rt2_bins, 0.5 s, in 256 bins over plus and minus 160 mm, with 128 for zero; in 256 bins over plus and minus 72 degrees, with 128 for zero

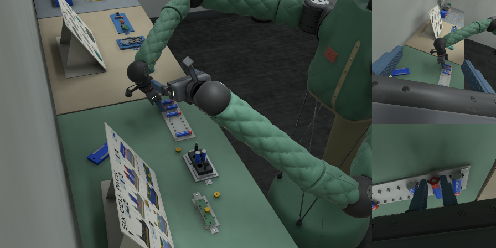R 758 -333 809, -42 6 -90, -13 -99 -1, 24. L 886 42 1214, 7 -96 -25, -100 -8 1, 110. Base. Camera 1331 958 1886, -36 -68 -64, -89 46 2

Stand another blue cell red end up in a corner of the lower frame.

0 128 128 123 127 128 128 255 128 128 128 128 128 128 0 128 128 128
